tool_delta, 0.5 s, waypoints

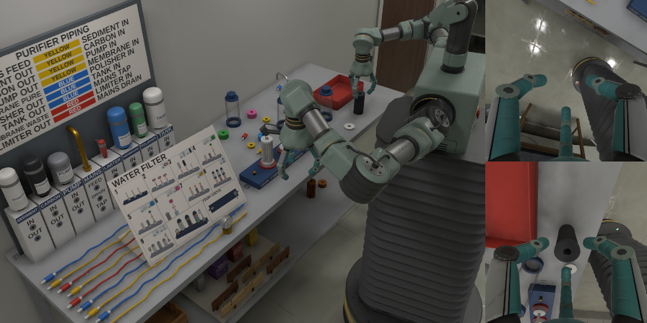R 432 1112 1916, 1 100 0, 46 0 -89, 61, tips 0 -39 146, 34 19 146, -34 19 146. L 96 895 1134, 0 100 0, -22 -1 97, 69, tips 0 43 147, 37 -21 147, -37 -21 147. Base. Camera 2017, -4 60 80, 100 6 0

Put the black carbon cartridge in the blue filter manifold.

R500501520500499500498t500504500i497498500m504498500 L500500500500500500501t500500500i500500500m500500500 B500501499
